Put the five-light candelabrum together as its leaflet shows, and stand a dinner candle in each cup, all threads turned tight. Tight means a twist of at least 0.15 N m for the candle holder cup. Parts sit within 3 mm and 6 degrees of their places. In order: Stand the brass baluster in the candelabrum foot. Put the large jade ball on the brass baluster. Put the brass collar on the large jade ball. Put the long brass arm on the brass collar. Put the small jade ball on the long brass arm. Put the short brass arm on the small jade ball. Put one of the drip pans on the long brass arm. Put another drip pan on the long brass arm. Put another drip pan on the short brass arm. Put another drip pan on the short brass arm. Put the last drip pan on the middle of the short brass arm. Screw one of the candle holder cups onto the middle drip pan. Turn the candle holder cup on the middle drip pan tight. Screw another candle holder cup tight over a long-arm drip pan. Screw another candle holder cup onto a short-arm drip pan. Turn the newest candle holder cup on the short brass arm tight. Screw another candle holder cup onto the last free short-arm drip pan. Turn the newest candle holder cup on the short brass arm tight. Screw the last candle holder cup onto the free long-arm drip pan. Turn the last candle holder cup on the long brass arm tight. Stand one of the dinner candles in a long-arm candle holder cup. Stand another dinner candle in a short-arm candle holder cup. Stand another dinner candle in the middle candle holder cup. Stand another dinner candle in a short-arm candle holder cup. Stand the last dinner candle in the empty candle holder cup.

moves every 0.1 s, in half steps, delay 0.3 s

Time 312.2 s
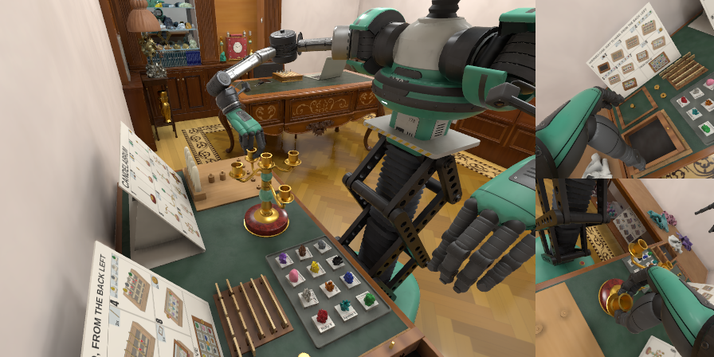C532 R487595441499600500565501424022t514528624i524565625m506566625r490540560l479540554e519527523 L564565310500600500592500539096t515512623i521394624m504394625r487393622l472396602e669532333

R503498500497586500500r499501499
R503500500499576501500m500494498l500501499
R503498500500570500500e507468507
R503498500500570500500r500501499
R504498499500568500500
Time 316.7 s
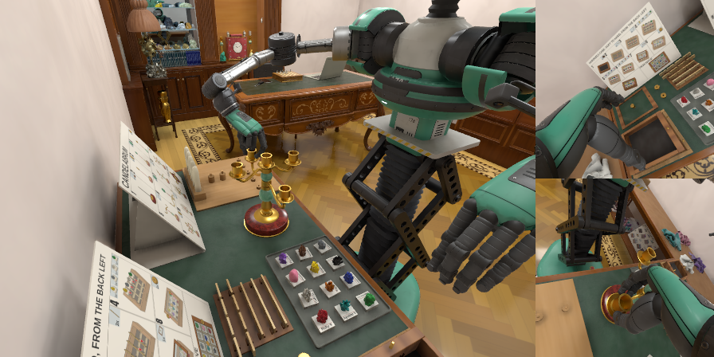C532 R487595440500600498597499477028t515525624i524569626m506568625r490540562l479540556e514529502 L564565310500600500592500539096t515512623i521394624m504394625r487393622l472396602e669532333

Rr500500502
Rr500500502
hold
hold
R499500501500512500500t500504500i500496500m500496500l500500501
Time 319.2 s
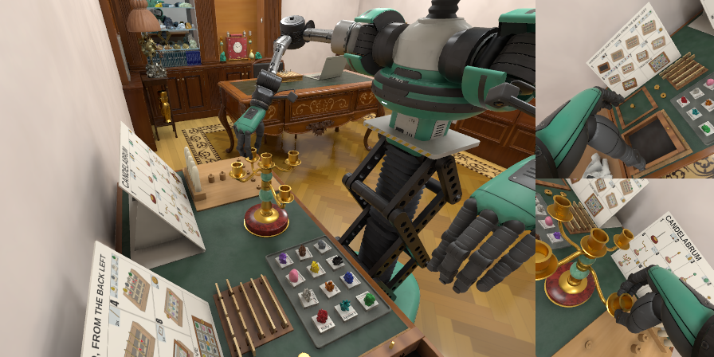C532 R488595441501600499427500432021t514529624i524565625m506566625r490541557l478541552e525519535 L564565310500600500592500539096t515512623i521394624m504394625r487393622l472396602e669532333

R500496497501620501500e458504393
R500498497503620500500
R499496499503620500500
R500496497503612500500e485524409
R501496499503574500500
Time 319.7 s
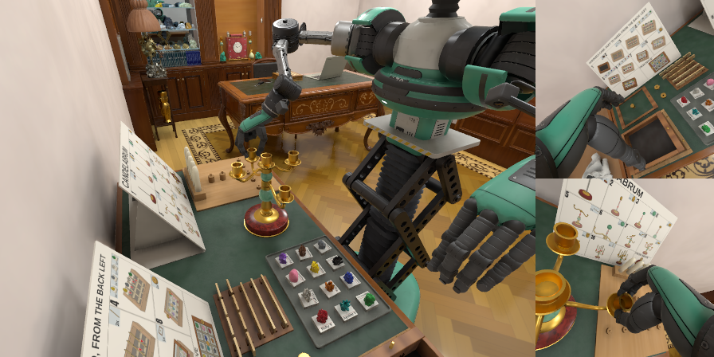C532 R488595440500600498403501524021t514529624i524565625m506566625r490542556l478542551e515521514 L564565310500600500592500539096t515512623i521394624m504394625r487393622l472396602e669532333

hold
hold
hold
hold
hold
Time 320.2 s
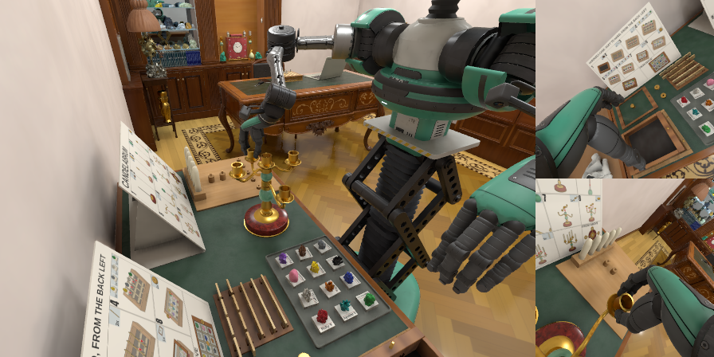C532 R488595440499600499436500577021t514529624i524564625m506566625r490542556l478542551e513525502 L564565310500600500592500539096t515512623i521394624m504394625r487393622l472396602e669532333

Rt504511498m500493498r500501500
R503494497
hold
Rt502509498i499494499m500494498
Rt501506498i499495499m500495498
Rt501504499i499496499m500496498
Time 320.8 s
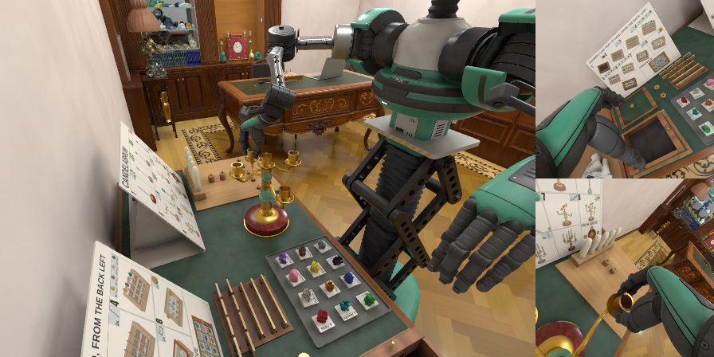C532 R488595440500600500436500577021t515529624i524565626m506567625r490543556l478542551e513525501 L564565310500600500592500539096t515512623i521394624m504394625r487393622l472396602e669532333

R501494499499494499500t501502499i499498499m500498499
R501494499499484499500t500501500i500499500m500499500
R500494500500456500500t500499500i500501500m500501500
R500498500500420500500t500499500i500501500m500501500e509478558
R501500501500394500500t500498500i500502500m500501500
R503500503500384500500t500498500m500501500
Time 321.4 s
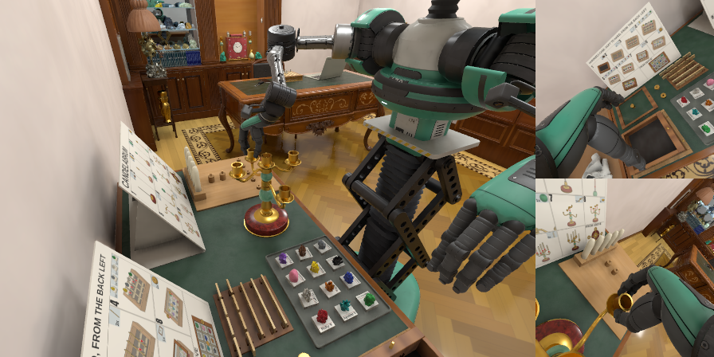C532 R488594440500600499426501567024t516528624i524567626m506569626r490543556l478542551e514524504 L564565310500600500592500539096t515512623i521394624m504394625r487393622l472396602e669532333

R503502503500382500500e535490605
R503500503499382499500i500501500
R503500503499386499500t500499500m500499499r500498504l500500503e542490587
R503502503499394499500r500499504l501498505e534484561
R500502503499404499500r500497504l501496504
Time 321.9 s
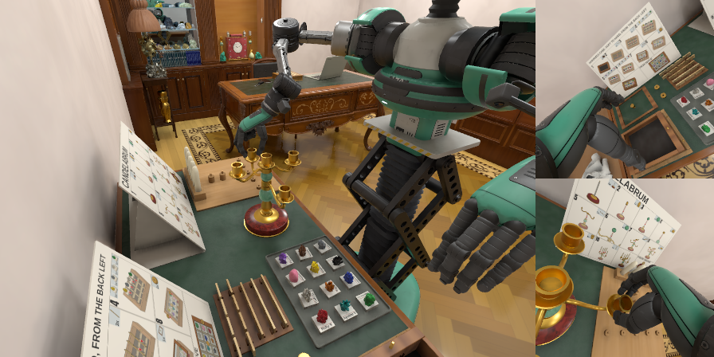C532 R488594440500600500403500475028t516526624i524569626m506570626r490543556l478542551e520520527 L564565310500600500592500539096t515512623i521394624m504394625r487393622l472396602e669532333

R499498501499416499500r500499505l501498503
R497500503499426499500l501499502
R497500503499432499500
R497500503497432500500i499499499r500500502l500500502
R499500501499428501500r500500502
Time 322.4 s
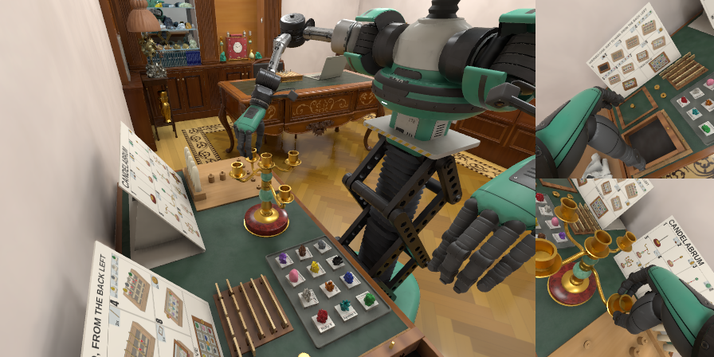C532 R488594440500600500451500413029t515525624i524569626m506569625r490540563l479539556e526517536 L564565310500600500592500539096t515512623i521394624m504394625r487393622l472396602e669532333

R500500500500424500500l500500502
R500500500500416500500
R500500500499400499500
R500500500499388499500
R500500500499382499500e462518406
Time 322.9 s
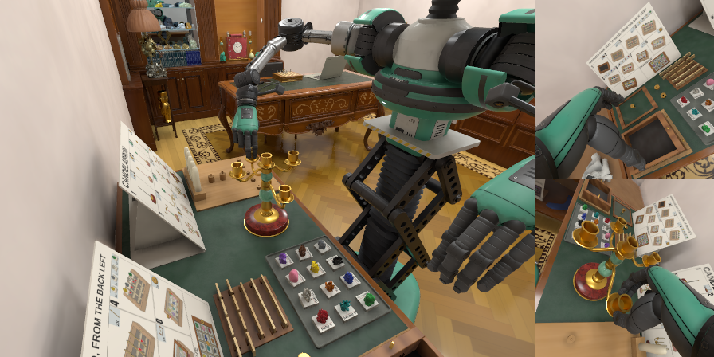C532 R487594441499600500512500401028t515525624i523568625m506569625r490540566l479539559e523522532 L564565310500600500592500539096t515512623i521394624m504394625r487393622l472396602e669532333

R499500499500382500500
R499500499500380500500
R500500500503380500500e481504385
R500500500503382500500
R499498499501402501500t499500500
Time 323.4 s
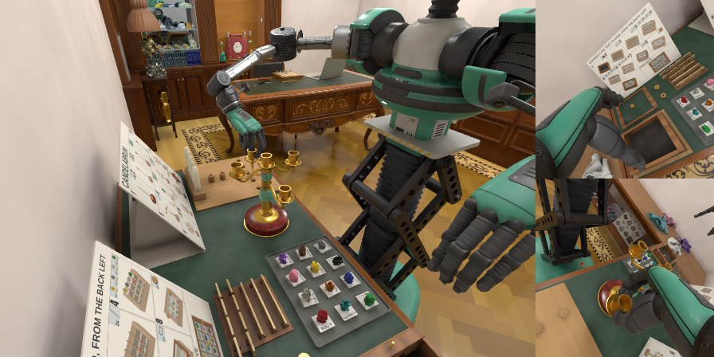C532 R487594440500600498591500457028t515525624i523568625m506569625r490540566l479539559e515527510 L564565310500600500592500539096t515512623i521394624m504394625r487393622l472396602e669532333

R500500500503446500500
R500500503503482503500
R499500504
hold
R499500501500506500500t500504500i500497500m500496500
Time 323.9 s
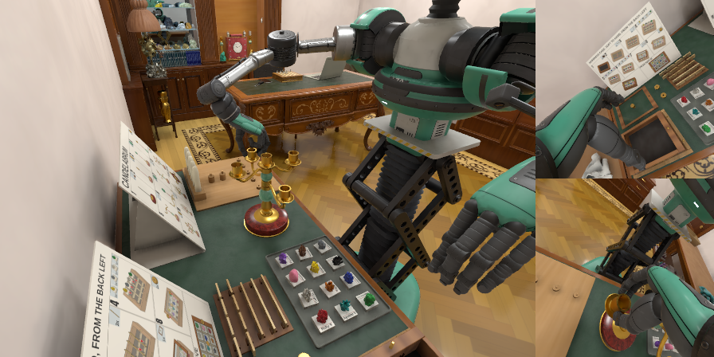C532 R488595440500600499598500521029t515525624i523568625m506569625r490540566l479539559e513527494 L564565310500600500592500539096t515512623i521394624m504394625r487393622l472396602e669532333

R499500501500516500500t501504500i500499500m500499500e498494507
R499500501501540501500t501508498i500497499m500497499r500500498l500500498
R499500501501576501500t501512497i500496499m500496498r500500497l501500497
R500500503500604500500i499495499e507500588
R500498503499616501500t502511498i499494499m500495499r500500497l501501497
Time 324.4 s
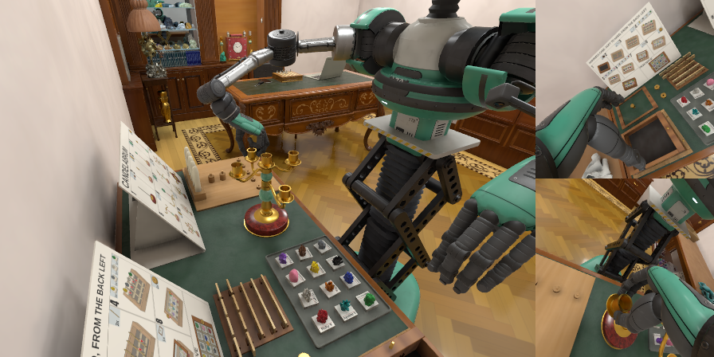C532 R487595440499600500600501509025t515527624i523567625m506567625r490540565l479539559e513527496 L564565310500600500592500539096t515512623i521394624m504394625r487393622l472396602e669532333

R500498503499618501500r500500497
R501498501499618501500l500500498e532488611
R501498501499618501500r500500497l500500498
R503498500499618501500l500500498e541472591
R503500500497610500500e536464569
